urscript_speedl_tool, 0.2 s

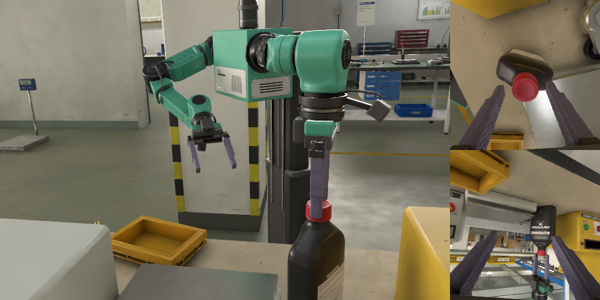R -37 320 913, 20 47 -86, 97 0 22, 80. L 141 266 569, 0 100 0, -36 0 -93, 60. Camera 503, -1 29 96, 100 4 0

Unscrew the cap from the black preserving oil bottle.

speedl(in_tool([0.000, 0.000, 0.000, 0.00, 0.00, 0.00]), a=5) # right
rq_move(0) # right
speedl(in_tool([-0.004, 0.004, 0.039, 0.00, 0.00, 0.00]), a=5) # left
rq_move(64) # left
